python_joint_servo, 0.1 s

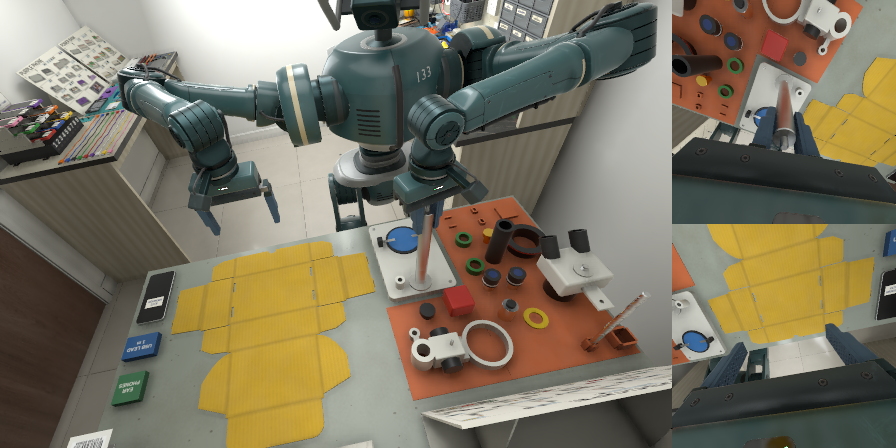R joints 1 109 15 123 -65 93 -144, 320 -358 246, 0 0 -100, 0 -100 0, 110. L joints 115 12 -100 97 -66 83 93, 394 -19 216, 1 0 -100, 21 -98 0, 24. Torso joints 402. Base. Camera 775 -187 667, -69 0 -73, 15 98 -14
right.servo_j([0.017, 1.904, 0.268, 2.150, -1.137, 1.615, -2.511])
right.gripper.move(0.110)
left.servo_j([2.014, 0.201, -1.753, 1.687, -1.154, 1.446, 1.629])
left.gripper.move(0.024)
torso.move(0.402)
base.move(0.000, 0.000, 0.000)

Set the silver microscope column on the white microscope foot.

right.servo_j([0.017, 1.902, 0.266, 2.149, -1.140, 1.614, -2.512])
left.servo_j([1.963, 0.202, -1.701, 1.680, -1.199, 1.494, 1.150])
left.gripper.move(0.000)
